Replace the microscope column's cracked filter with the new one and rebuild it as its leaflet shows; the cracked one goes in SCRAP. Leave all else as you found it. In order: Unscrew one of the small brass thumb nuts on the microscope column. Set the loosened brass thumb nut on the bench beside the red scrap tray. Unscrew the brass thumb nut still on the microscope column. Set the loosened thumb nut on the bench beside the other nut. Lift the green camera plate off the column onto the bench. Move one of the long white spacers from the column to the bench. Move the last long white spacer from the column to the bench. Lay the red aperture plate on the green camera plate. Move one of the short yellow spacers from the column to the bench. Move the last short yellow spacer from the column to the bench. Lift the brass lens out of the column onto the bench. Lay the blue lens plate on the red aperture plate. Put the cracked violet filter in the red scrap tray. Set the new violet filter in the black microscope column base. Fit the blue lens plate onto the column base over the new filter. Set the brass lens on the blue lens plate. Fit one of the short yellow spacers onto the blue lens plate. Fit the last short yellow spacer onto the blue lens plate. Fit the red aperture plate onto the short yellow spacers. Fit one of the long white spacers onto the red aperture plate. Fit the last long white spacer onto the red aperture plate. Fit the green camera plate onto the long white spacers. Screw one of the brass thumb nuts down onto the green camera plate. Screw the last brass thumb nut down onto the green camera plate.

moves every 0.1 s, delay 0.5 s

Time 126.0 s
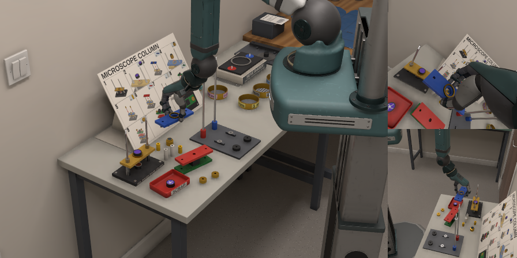C532 R475752681501600500427500569039t515519624i524573625m506572625e509612654

R481520496
R493519498
R498510499500500500500
R500503500
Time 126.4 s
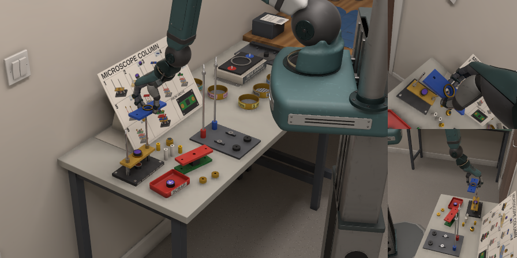C532 R455747679500600500420500560039t515519624i524573625m506572625e503611647

R500500500
hold
hold
R500500501
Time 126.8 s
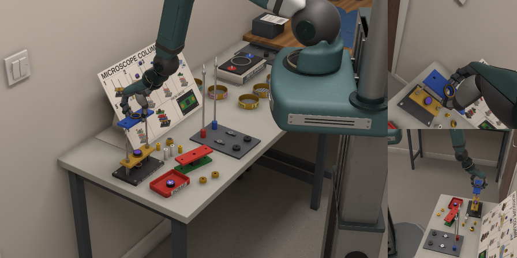C532 R450753678500600500418500558039t515519624i524573625m506573626e500618646

R500502501
R500503501
R500503500
R500503500
R500504500
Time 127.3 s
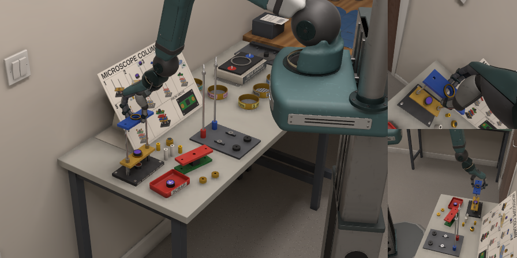C532 R450753678500600500418500558039t515519624i524573625m506573626e500618647

R500505500
R500505500
hold
hold
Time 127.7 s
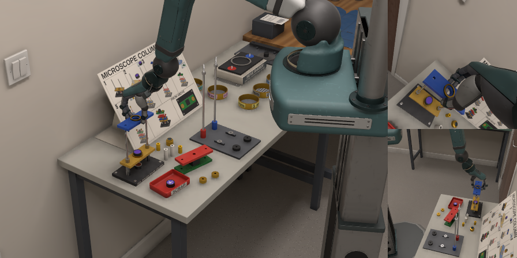C532 R450755678500600500418500558039t515519624i524573625m506573626e500619647

hold
R500508500
R500517500
R501530500
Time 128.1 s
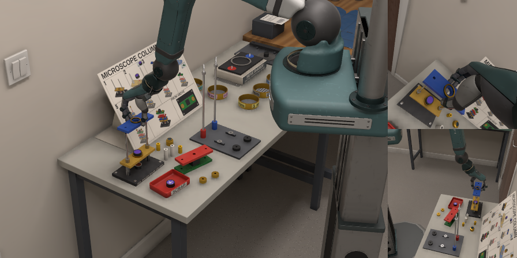C532 R450757678500600500418500558039t515519624i524573625m506573626e499621647

R501538500
R500543500
R500543500
R500534500m500491497
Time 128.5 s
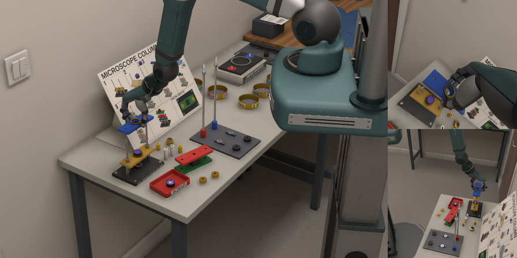C532 R450760678500600500418500558039t515519624i524573625m506573626e499624648

R501522500
R500510500
hold
hold
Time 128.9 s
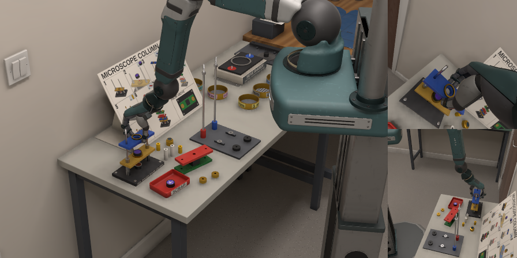C532 R450777678500600500418500558039t515519624i524572625m506573626e497640649

hold
Rt501509499i499496500m500495499
Rt501500500i500499500m500499500
R500498500t500498500i500502500m500502500
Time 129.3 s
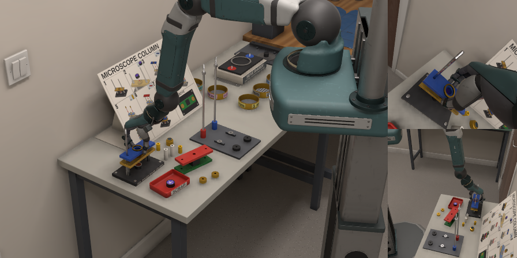C532 R450783678500600500418500558039t514519624i524572625m506572625e497646649

R500496500t500496500i500504500m500504500
R500486500t500494500i500508500m500508500
R502476501500501500500t500496500i500506500
R507468510500503500500t500498500m500504500
R514467521500505500500t500501500
R522478534500508500500
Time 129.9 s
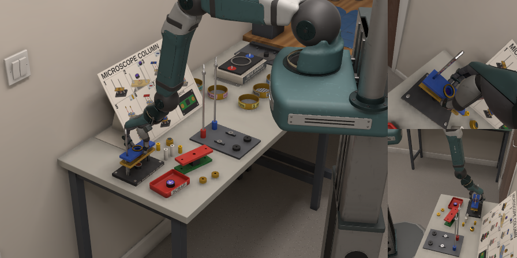C532 R450783678500600500418500558043t515516624i524574626m506574626e497646649

R528493543500510500500
R530507547499511499500
R530515548500511499500
R530522546500510500500
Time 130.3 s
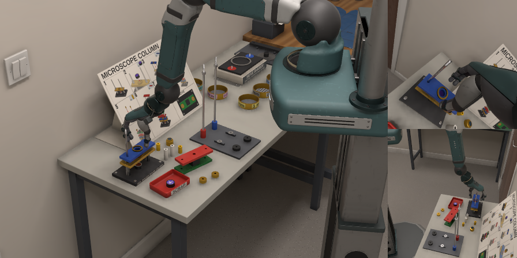C532 R452771682499600500421499561053t515512624i524580626m506581626e499634651

R528527543501509500500
R523536535501508500500
R518543527500506500500
R511540516
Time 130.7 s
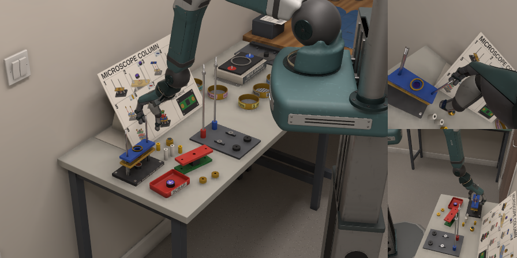C532 R462770698500600500429500571053t515513624i524581626m506581626e507636661

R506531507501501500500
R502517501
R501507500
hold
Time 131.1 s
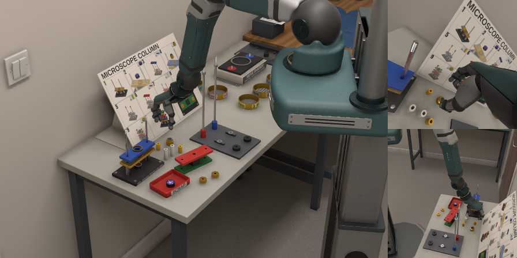C532 R472783713500600500439500579053t515513625i524581626m506581626e514652667

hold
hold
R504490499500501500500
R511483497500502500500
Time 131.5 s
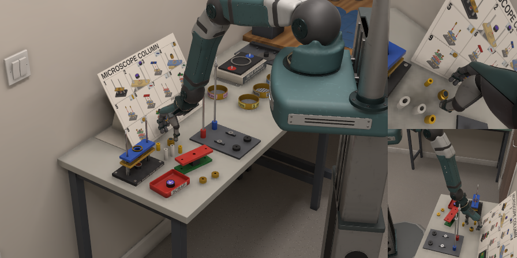C532 R475794716500600500440500580053t515513625i524581626m506581626e516661667

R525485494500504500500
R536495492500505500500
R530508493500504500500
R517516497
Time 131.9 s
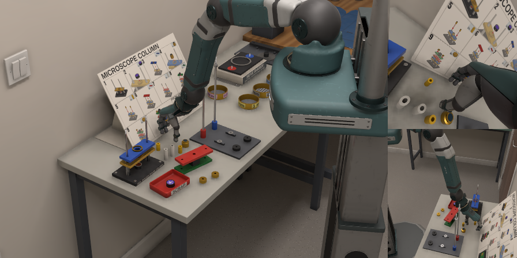C532 R475794716500600500440500580053t515513625i524581626m506581626e516660667

R506514498
R502506500
hold
hold
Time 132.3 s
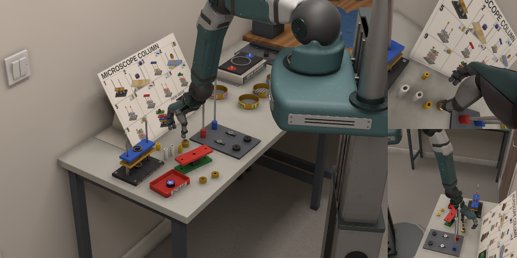C532 R485789714500600500445499583053t515513625i524581626m506581626e519653670

hold
R501506501500501500500
R502512502
R502515502
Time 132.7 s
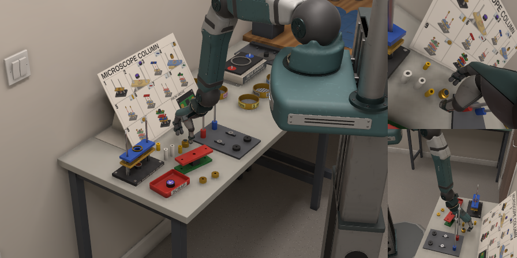C532 R488794713500600500445500584053t515513625i524581626m506581626e520657670

R500514501
R500509500
R500503500500500500500
hold
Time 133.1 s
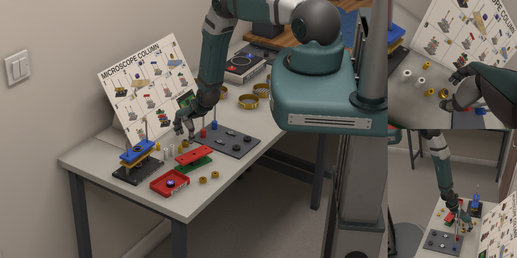C532 R488796713500600500446500584053t515513625i524581626m506581626e521659670

hold
Rt500505500i500495500m500494500
hold
Rt500505500i500495500m500494500
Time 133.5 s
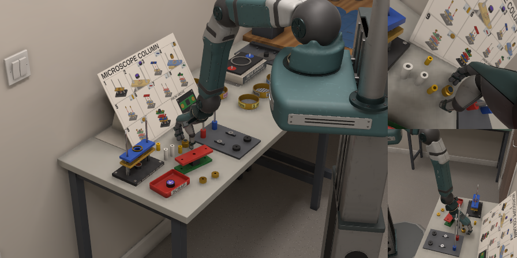C532 R488800714500600500446500584053t515513625i524581626m506581626e521663670

Rt500504500i500495500m500494500
Rt500504500i500494500m500494500
Rt500504500i500494500m500494500
Rt500504500i500494500m500494500
Rt500505500i500494500m500494500
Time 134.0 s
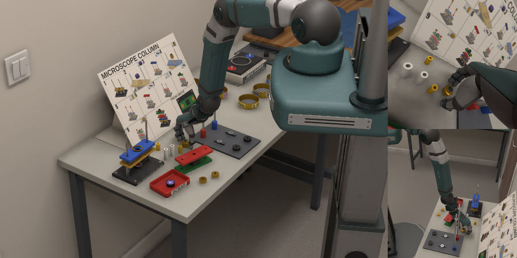C532 R488800714500600500446500584043t515517625i524576626m506575626e521663670

Rt500505500i500494500m500494500
Rt500505500i500494500m500494500
Rt500505500i500494500m500494500
Rt500501500m500494500
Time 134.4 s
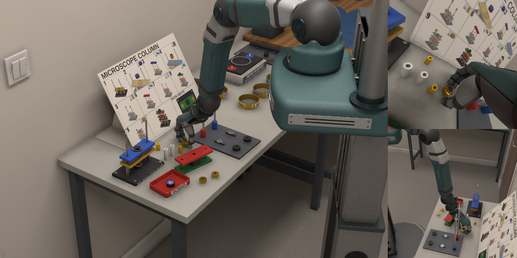C532 R488800714500600500446500584032t515522625i524569626m506568626e521663670

Rt500504499i500498499m500498499
Rt501509498i499497499m500498498
Rt501512497i499497498m500497497
Rt501509498m500497498
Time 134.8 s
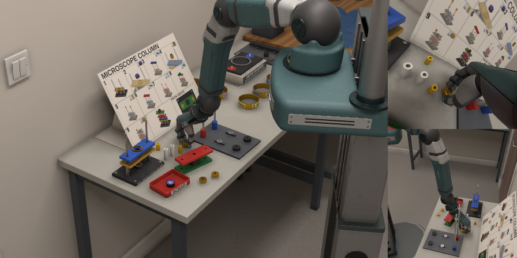C532 R488800714500600500446500584021t515526625i524563626m506561626e521663670

R500498500
R500489500
R499476499
R497462496500499500500
R495452490500498500500
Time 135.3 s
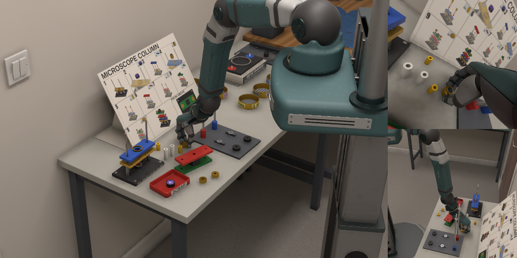C532 R489800714500600500446500584019t515527624i524562625m507561625e521663670

R491449482500496500500t500509498i499495499m499496498
R486452474500495500500t501510497i499494499m499495498
R482459466499493500500t501511497
R479465460500491500500
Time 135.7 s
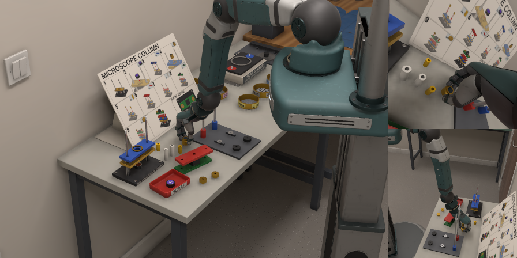C532 R488794713500600500446500584019t515527624i524562625m507561625e520654671

R477473455500490500500i499494498
R475479453500489500500
R474485450499488500500
R473488450500488500500
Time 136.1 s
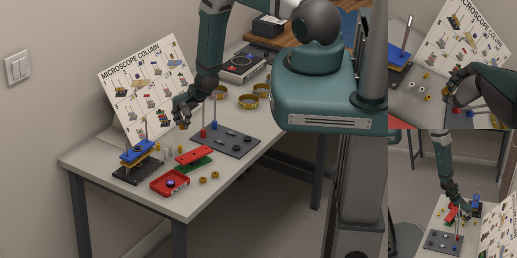C532 R484774705499600501441499581019t515528624i524562626m506561625e515634667

R471492455500488500500
R468495464500489500500
R464499485500493501500
R462505505
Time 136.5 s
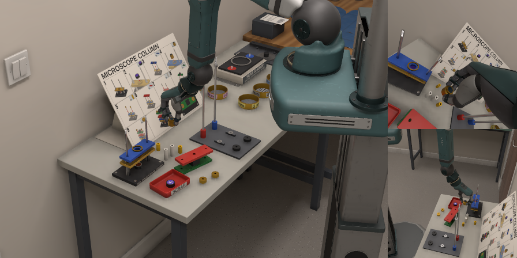C532 R475763687499600501430499571019t515528624i524562626m506561625e507623657

R467521515
R474534516
R485536510
R494529504
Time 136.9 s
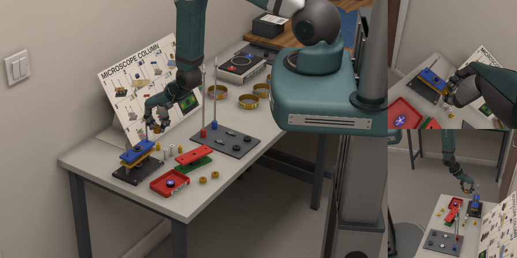C532 R463760671499600501419499559019t515528624i524562626m506561625e500621648

R500517500
R501507500
hold
hold
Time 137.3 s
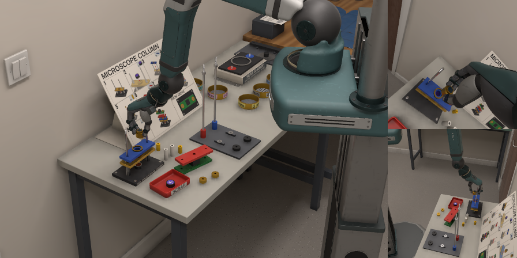C532 R450770677499600501419498558019t515528624i524562626m506561625e497635649

hold
R500501501
R500503501
R500504501
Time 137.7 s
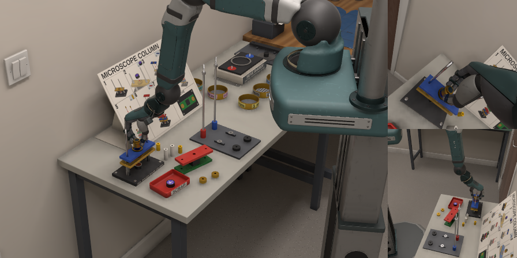C532 R450776678498600501419498558019t515528624i524562626m506561625e497640649

R500504501t500510498m500496499
R500504501499501500500
R500504500499502501500
R500503500498503501500
R501503500
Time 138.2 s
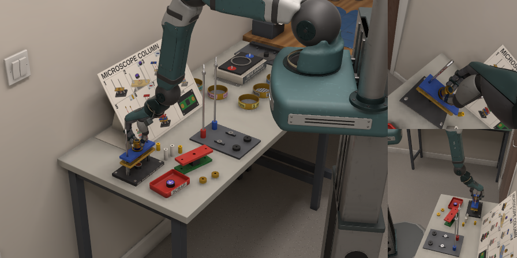C532 R450777678498600501419498558019t515528624i524562626m506561625e497641649

R501502501499502500500
hold
R500500500
hold
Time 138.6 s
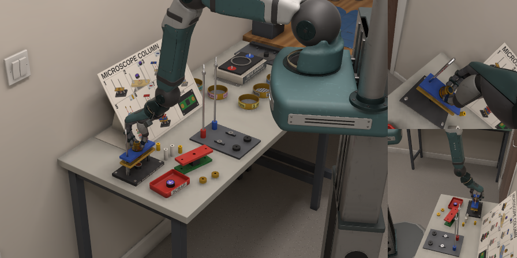C532 R450779678497600500420498560019t515528624i524562626m506561626e497642649

Rt500508498i499495498m500497498
R500499500t500503500i500498500m500499500
R500499500500500500500t500499500i500501500m500501500
R500498500t500497500i500503500m500503500
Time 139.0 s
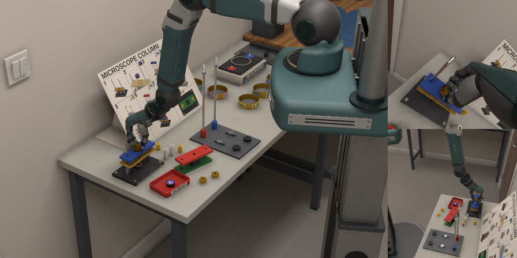C532 R450779678497600498421499561019t515528624i524562626m506561626e497643649

R500496500t500495500i500505500m500505500
R500486500t501493500i500509500m500510500
R500474500t501497500i500506500m500508500
R501459501t501500500
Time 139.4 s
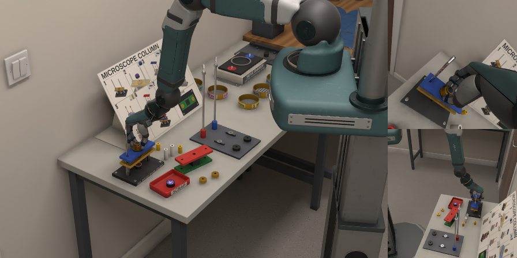C532 R450779678497600498421499561020t514527625i524563626m506561626e497643649

R505449504500501500500t500502500m500501500
R512446509500503500500
R520451515500504499500
R530468523500506499500
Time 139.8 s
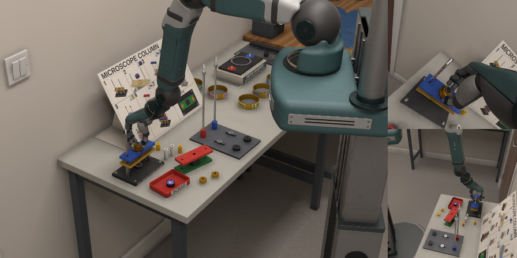C532 R450775678497600499421499561033t515521625i524570626m506569626e497637649

R539487530500509498500
R543507533500510498500
R542521533500509499500
R538534529501508499500
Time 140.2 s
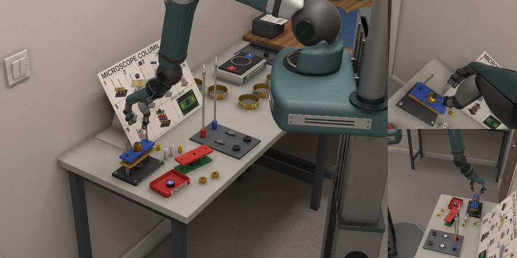C532 R454753681497600499423498564034t515523625i524571626m506571626e502617649

R532542525501507499500
R526549519500506499500
R520554515500505499500
R513556510
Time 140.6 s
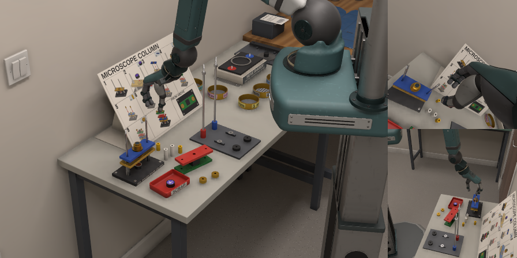C532 R469752692499600499431500572034t515523625i524571626m506571626e510616658

R509555506501502500500
R505546503
R502534501
R500518500
